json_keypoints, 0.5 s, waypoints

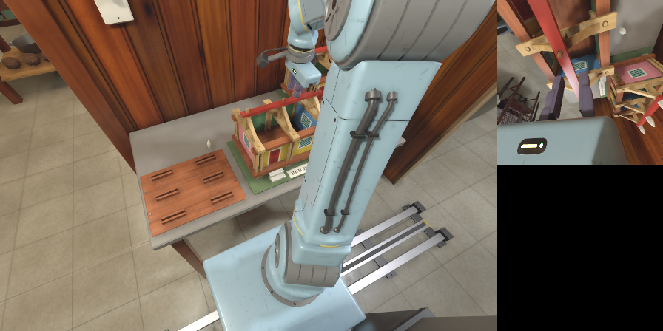R 442 -181 239, 7 0 -100, 100 -4 7, 24. Base. Camera 4 155 610, 53 -24 -81, -42 -91 0
{"arm": {"points": [433.2, -180.5, 358.5, 419.6, -180.1, 237.2, 463.6, -181.8, 240.3]}, "base": [0.0, 0.0, 0.000]}

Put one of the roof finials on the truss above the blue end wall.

{"arm": {"points": [529.6, -211.2, 338.1, 513.4, -197.9, 217.5, 552.7, -225.7, 218.7]}, "base": [-0.1, 0.2, 0.000]}
